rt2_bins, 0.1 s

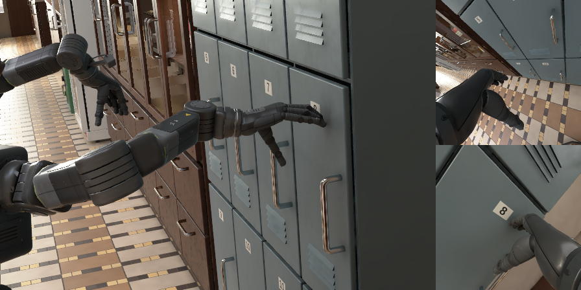R 359 -688 1108, 37 -58 -73, 40 -61 68, 96, tips 15 -12 123, 20 104 125, 4 106 125, -13 107 122, -28 104 102. L 511 -72 1098, 0 0 -100, -100 0 0, 96, tips 15 12 123, 21 -106 124, 4 -106 125, -13 -107 122, -28 -104 102. Camera -1012 -1282 1538, 83 48 -27, 48 -87 -9

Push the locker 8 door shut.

0 128 128 128 128 128 128 0 128 128 128 128 128 128 128 128 128 128 128 128 128 128 128 128 128 128 128 128 128 0 128 128 128 128 128 128 128 128 128 128 128 128 128 128 128
